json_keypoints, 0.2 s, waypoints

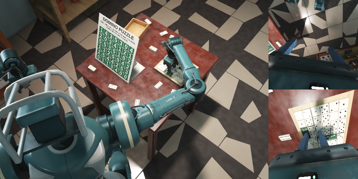R 403 -577 760, -2 -1 -100, 50 -87 0, 34. L 395 131 960, 0 0 -100, 0 100 0, 110. Base. Camera -295 -178 1879, 49 -12 -86, -31 -95 -4
{"right": {"points": [404.4, -576.0, 880.4, 389.1, -553.8, 760.4, 416.0, -600.4, 760.4]}, "left": {"points": [395.4, 131.1, 1079.8, 395.3, 196.1, 959.9, 395.3, 66.1, 959.8]}, "base": [0.0, 0.0, 0.000]}

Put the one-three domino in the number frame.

{"right": {"points": [401.8, -551.7, 891.6, 390.1, -527.1, 771.7, 409.9, -577.1, 771.6]}, "left": {"points": [395.3, 131.2, 1079.9, 395.3, 196.2, 959.9, 395.3, 66.2, 959.9]}, "base": [-0.1, -0.1, 0.000]}
